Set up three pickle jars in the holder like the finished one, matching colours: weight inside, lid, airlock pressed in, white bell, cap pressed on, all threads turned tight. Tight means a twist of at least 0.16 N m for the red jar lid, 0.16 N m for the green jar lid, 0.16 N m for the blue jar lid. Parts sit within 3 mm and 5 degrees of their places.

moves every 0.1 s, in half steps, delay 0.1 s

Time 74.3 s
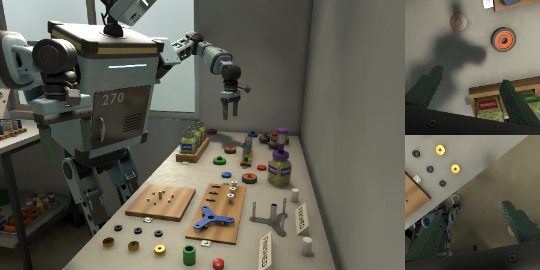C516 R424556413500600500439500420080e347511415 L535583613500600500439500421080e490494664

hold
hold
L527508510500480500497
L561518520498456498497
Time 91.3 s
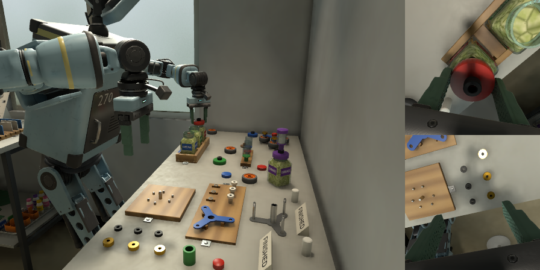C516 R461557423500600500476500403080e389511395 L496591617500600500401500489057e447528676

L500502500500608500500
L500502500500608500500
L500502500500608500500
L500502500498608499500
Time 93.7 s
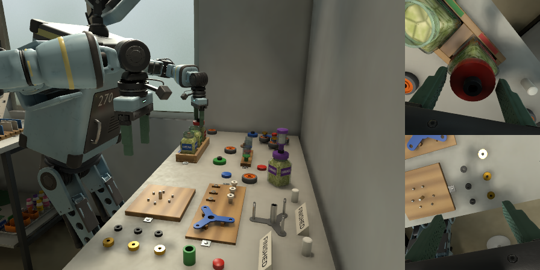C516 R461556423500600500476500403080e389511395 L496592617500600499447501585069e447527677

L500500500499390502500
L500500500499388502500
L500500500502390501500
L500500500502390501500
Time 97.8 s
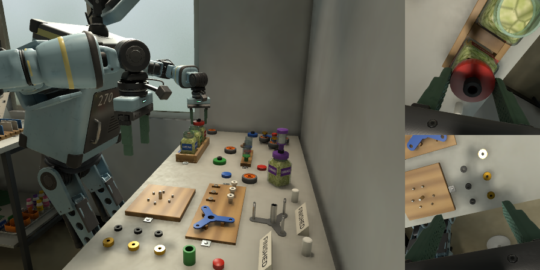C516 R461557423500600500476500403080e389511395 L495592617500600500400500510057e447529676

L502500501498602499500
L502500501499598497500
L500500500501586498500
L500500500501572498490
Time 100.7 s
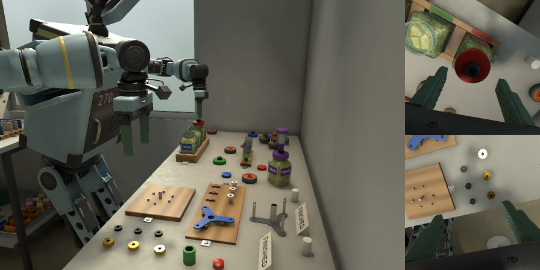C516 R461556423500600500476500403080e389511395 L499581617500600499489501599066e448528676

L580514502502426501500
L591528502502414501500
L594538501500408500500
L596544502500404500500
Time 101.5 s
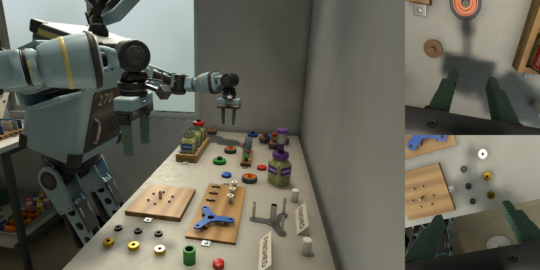C516 R461557423500600500476500403080e389511395 L538596618499600499401499513040e471549653

L578540502501422498500
L557530502503442499500
L535518502501466498500
L515508501501486498500
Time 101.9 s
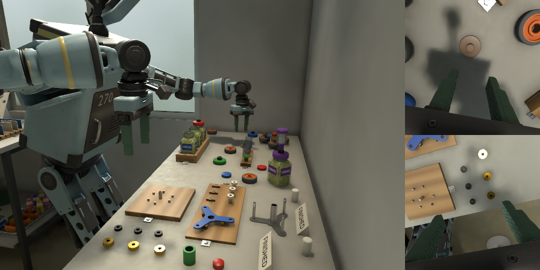C516 R461557423500600500476500403080e389511395 L551603618499600499405499468040e478551642

hold
hold
hold
L506524488
L510548476
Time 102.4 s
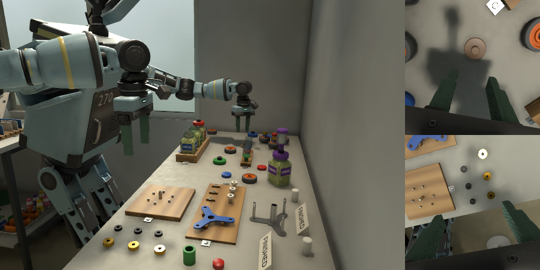C516 R461556423500600500476500403080e389511395 L552603619500600500406500467040e479552641

L510560471
L510558476
L505552485
L501538494
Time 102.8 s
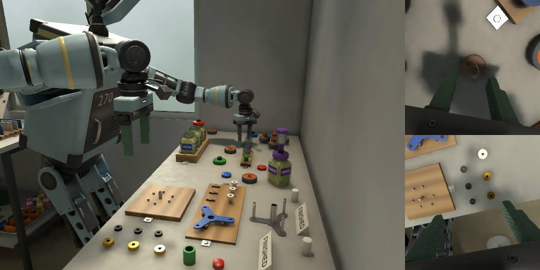C516 R461557423500600500476500403080e389511395 L554616613499600500406499467040e480556634

L500520500
hold
L500500500
L500500500501500498467
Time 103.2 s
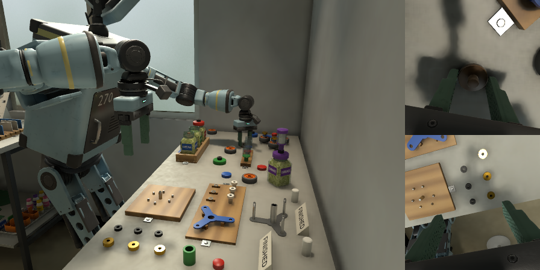C516 R461556423500600500476500403080e389511395 L554620613500600500406500467040e480557633

hold
L500502500500500500500
hold
hold
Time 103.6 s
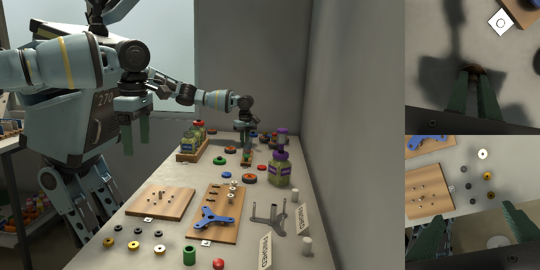C516 R461557423500600500476500403080e389511395 L554620613500600500406500467013e480557633

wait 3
L498474499
L496442500e502478523
L487412498500496500500
L472396493499490502500
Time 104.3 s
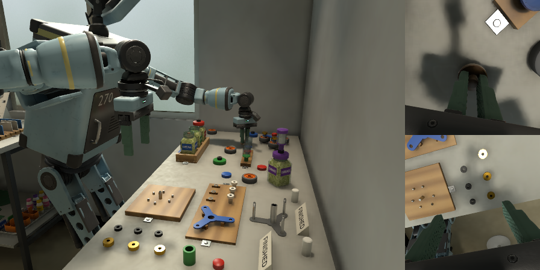C516 R461556423500600500476500403080e389511395 L553611613501600500406501467013e480554638

L449396485499484502500
L428408479499478502500
L406434472499472502500e465482559
L392454470499466502500e464466567
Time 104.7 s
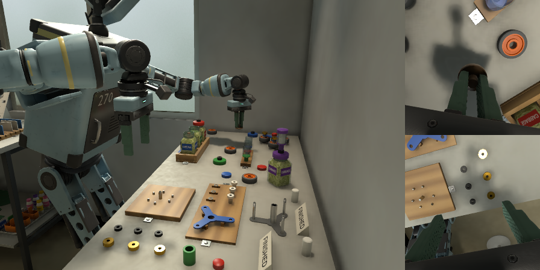C516 R461557423500600500476500403080e389511395 L541590609501600500411501454013e474550649

L382468467501464503500e461470559
L379474465501462503500e466470550
L380476463499462502500e467474542
L381482464498462504500e472486533
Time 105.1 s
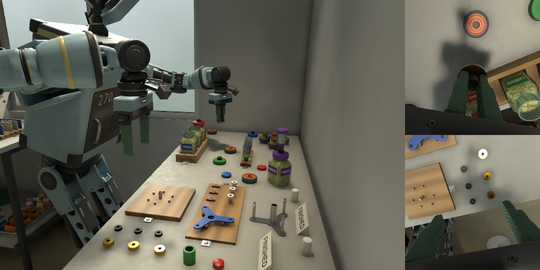C516 R461556423500600500476500403080e389511395 L519584603502600501424502435013e468544658

L390492469498464504500
L402506472499468502500
L430518478499478502500
L462528487499488502500
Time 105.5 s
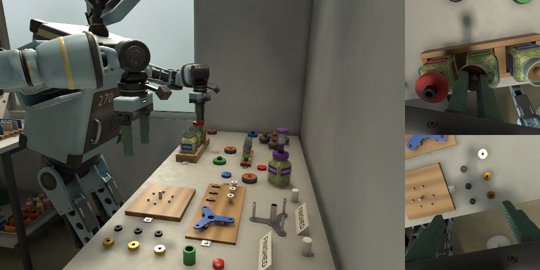C516 R461556423500600500476500403080e389511395 L494582595501600500446501416013e462543664

L485522494
L496508498
hold
hold
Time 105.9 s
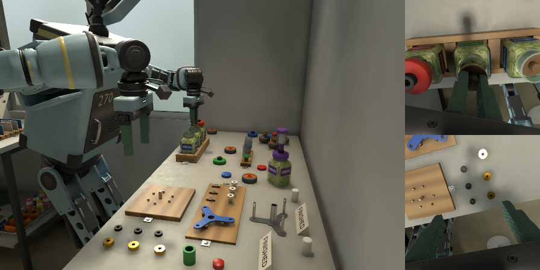C516 R461556423500600500476500403080e389511395 L490586594500600500448500414013e461544664

L500502500
L500508500
L500512500
L501512498
L501510498
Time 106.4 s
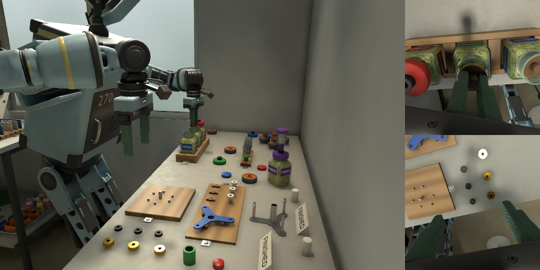C516 R461557423500600500476500403080e389511395 L490588594500600500448500414013e461545664

L500510500
L500512500
L500512500
L500512500
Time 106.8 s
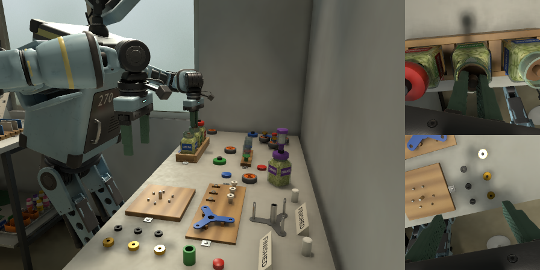C516 R461557423500600500476500403080e389511395 L490590594500600500448500414013e460546664

L500512500
L500510500
L500510500
L500512500
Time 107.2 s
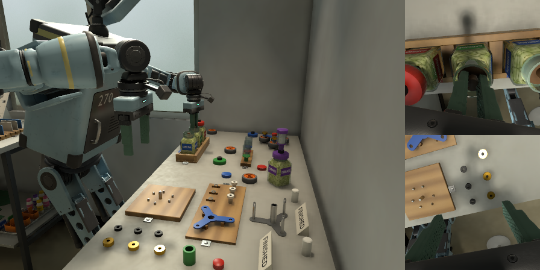C516 R461557423500600500476500403080e389511395 L490593594500600500448500414013e460546664

L500512500
L500508500
L500500500
hold
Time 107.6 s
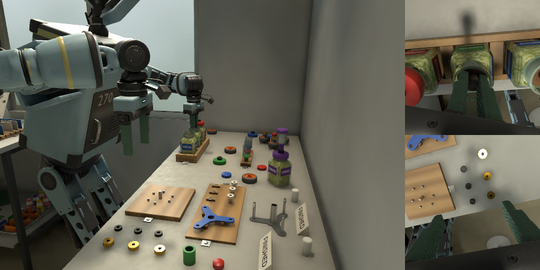C516 R461557423500600500476500403080e389511395 L490593594500600500448500414013e459547664

hold
hold
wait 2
L500500500500500500510
L500500500500500500504
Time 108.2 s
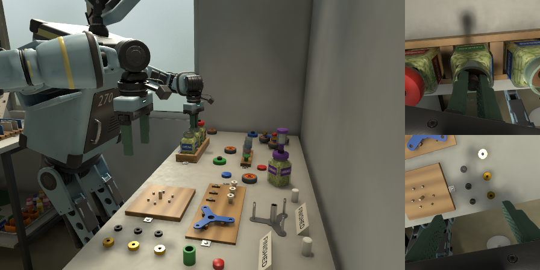C516 R461556423500600500476500403080e389511395 L490593594500600500448500414019e459547664

hold
hold
L501490498500498500500
L502464496500496500500
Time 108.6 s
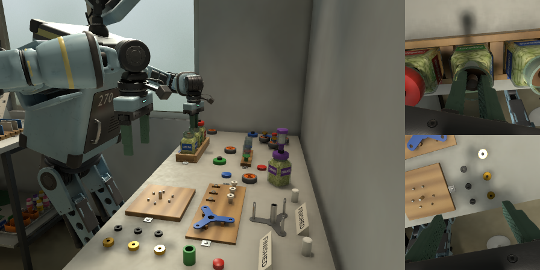C516 R461557423500600500476500403080e389511395 L490593594500600500449500414017e460546664

L508446488500490500500
L517446471500478500500e541498467
L530464450501462503540e559496451
L545498429499444502540e567498435
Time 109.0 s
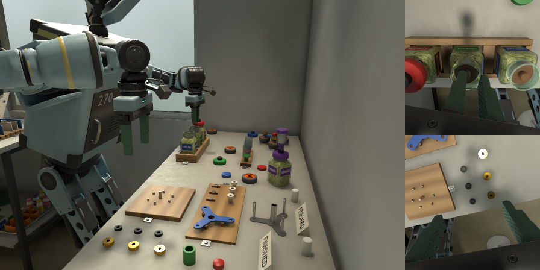C516 R461556423500600500476500403080e389511395 L494583588500600500464500407023e468545658

L557530415500432500540e565508425
L557556410500430500540e554530416
L556564412500430500527
L553568415500432500500
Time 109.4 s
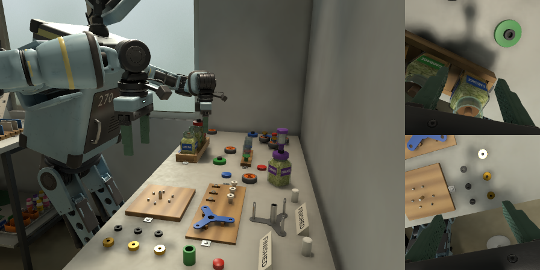C516 R461557423500600500476500403080e389511395 L506592569499600500515501401079e480551640

L546560427498442499500
L534546446498456499500
L522530466498472499500
L510516485499488497500
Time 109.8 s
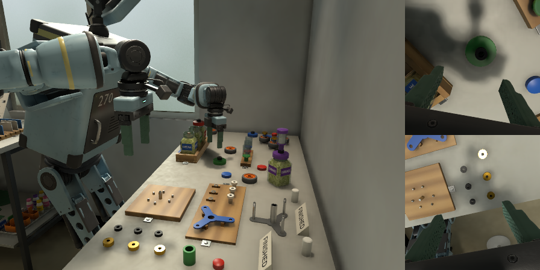C516 R461556423500600500476500403080e389511395 L514602556499600500547500412078e483557626

L502504496
L500500500500500500500
hold
hold
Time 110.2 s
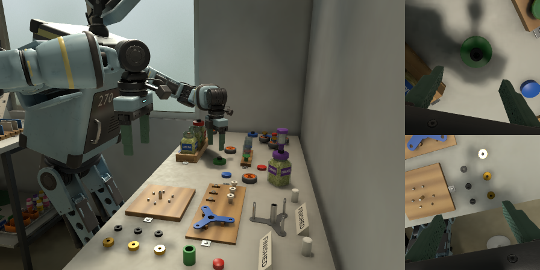C516 R461556423500600500476500403080e389511395 L514603556500600500549500413078e483558626

L512526506
L526554511
L523564512
L514558507
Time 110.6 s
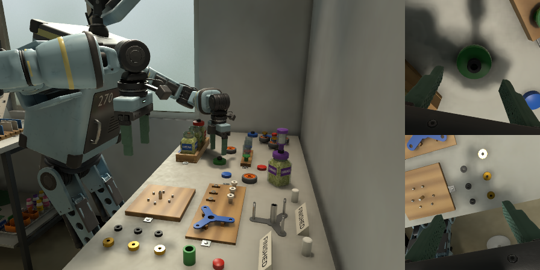C516 R461557423500600500476500403080e389511395 L518610557499600500549500413078e482559625

L507550504
L502542501
L500526500
hold
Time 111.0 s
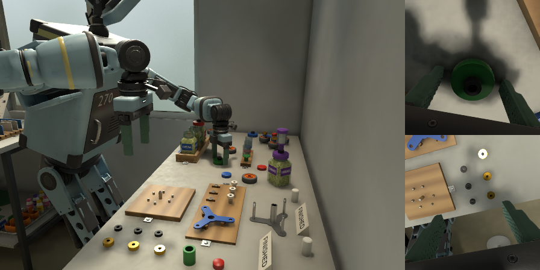C516 R461557423500600500476500403080e389511395 L519621558499600500548500413078e480563624

hold
L500498500500500500468
L500500500
hold
hold
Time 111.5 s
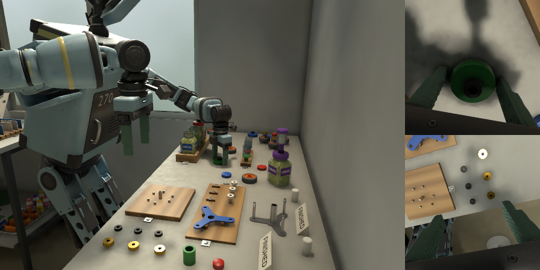C516 R461556423500600500476500403080e389511395 L519621558500600500548500413057e480563624

hold
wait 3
L500472500e506484505
L497442501500498500500e512474511
L494412508500494500500
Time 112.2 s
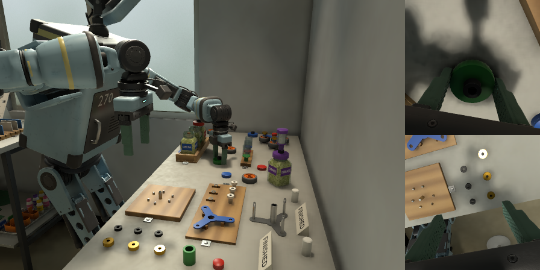C516 R461556423500600500476500403080e389511395 L519617558500600500549500413057e481560625

L486398518500488500500
L478390534500480500500e507456539
L465398552502468501500e503440560
L451418569500456500500e489434582
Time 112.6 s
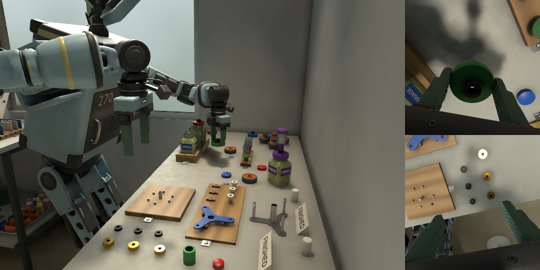C516 R461556423500600500476500403080e389511395 L516598562500600500556500417057e483555631

L438444585499446502500e466450593
L431462595501440503500e445464598
L430474597501438503500
L434490590501440503500
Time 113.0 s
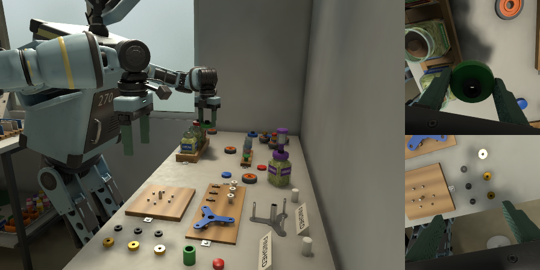C516 R461556423500600500476500403080e389511395 L502583582501600500586499449057e472541655

L442504578500448500500
L461520554500466500500
L481528528499482502500
L493522510501492503500
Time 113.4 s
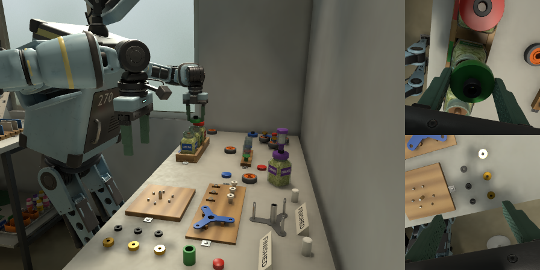C516 R461556423500600500476500403080e389511395 L491585596500600500598499480057e460537667

hold
hold
hold
hold
L500502496
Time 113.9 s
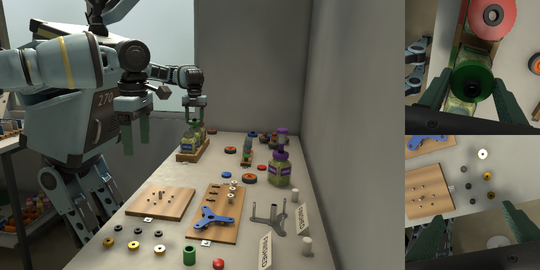C516 R461556423500600500476500403080e389511395 L491587597500600500598500482057e460537667

L500502491
L499502488
L498504490
L499506493
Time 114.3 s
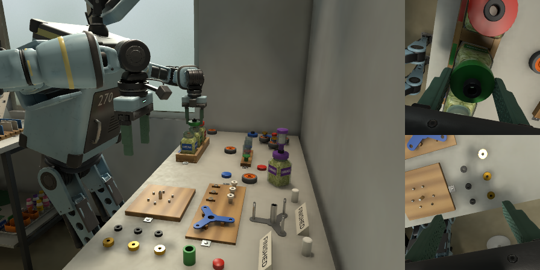C516 R461557423500600500476500403080e389511395 L491587595500600500598500482057e461538666

L500508496
L499510497
L498512499
L500512500
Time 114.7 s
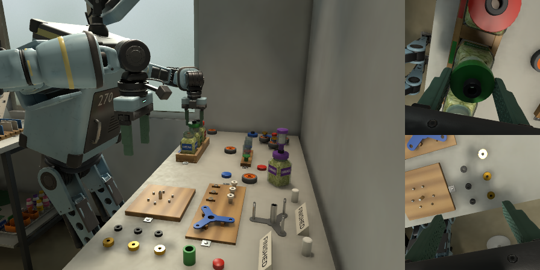C516 R461557423500600500476500403080e389511395 L491589594500600500598500482057e462539665

L500512500
L500510500
L500510500
L500500500
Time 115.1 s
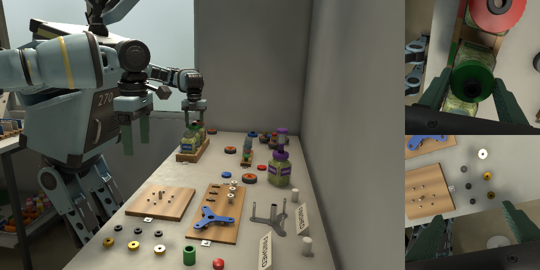C516 R461556423500600500476500403080e389511395 L490591594500600500598500482057e461540666

hold
hold
hold
hold
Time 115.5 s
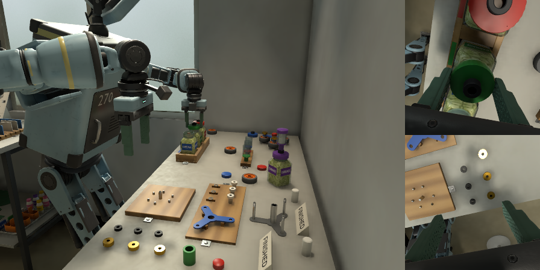C516 R461557423500600500476500403080e389511395 L490591594500600500598500482057e461540665

hold
L502500501500516500504
L502500501500536500500
L500500500501556498500
L501500498501572498500
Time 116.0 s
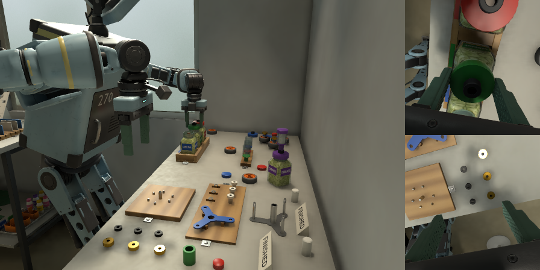C516 R461556423500600500476500403080e389511395 L490591594500600500595500469057e461540666

L501502498500590500500
L501502498500602500500
L501502498500606500500
L501502498500608500500
